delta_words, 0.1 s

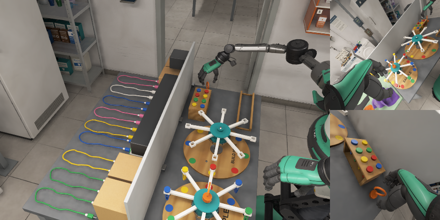R 247 941 1239, 0 100 0, -97 0 -23, 52, tips 15 13 125, 21 80 125, 4 80 125, -13 81 121, -28 83 109. L 304 606 362, 0 100 0, 79 0 -61, 46, tips 15 -16 125, 21 -77 126, 4 -77 125, -12 -78 122, -28 -80 109. Base. Camera 1023, 0 68 73, 100 1 0

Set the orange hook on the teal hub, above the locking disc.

R down 36 away 1 tipleft 1 open 1t500500500i500500500m500499500r500500500l500500500 L right 0 open 1t500500500i500500500m500501500r500500500l500499500 B500500500
